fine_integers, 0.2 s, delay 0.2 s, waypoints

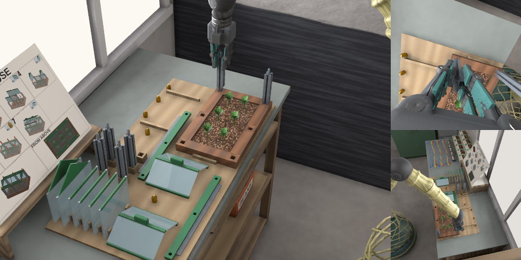R 579 -663 159, -1 0 -100, -89 45 1, 21. Camera 701 896 1188, -2 -76 -65, -100 3 -1
57881,-66262,15877,16448,-26695,-132,2106

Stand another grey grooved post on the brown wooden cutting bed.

57886,-66286,14923,16584,-26660,-93,24
